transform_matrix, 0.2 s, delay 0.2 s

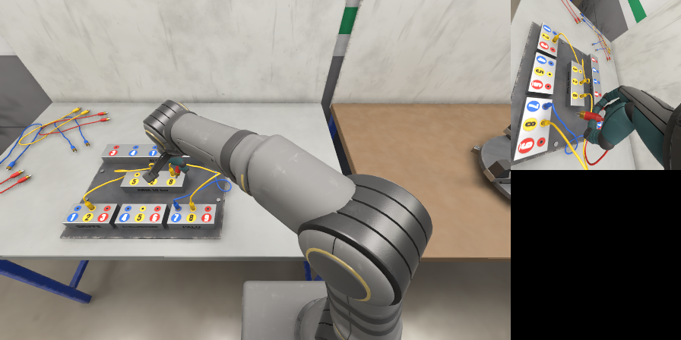R 390 343 215, 7 -19 -98, 71 70 -9, 3, tips 14 27 90, 17 47 92, 5 38 52. Base. Head 0 50. Camera 16 159 651, 64 0 -77, 0 -100 0
matrix: -0.706 0.705 0.070 0.390 0.684 0.704 -0.190 0.343 -0.183 -0.087 -0.979 0.215; gripper: 0.003; thumb: 0.014 0.027 0.090; index: 0.017 0.047 0.092; middle: 0.005 0.038 0.052
base: 0.000 0.000 0.000
head: 0.001 0.873

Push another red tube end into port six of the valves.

matrix: -0.474 0.850 0.229 0.378 0.676 0.518 -0.524 0.439 -0.565 -0.094 -0.820 0.156; gripper: 0.000; thumb: 0.016 0.039 0.085; index: 0.018 0.035 0.085; middle: 0.005 0.038 0.053
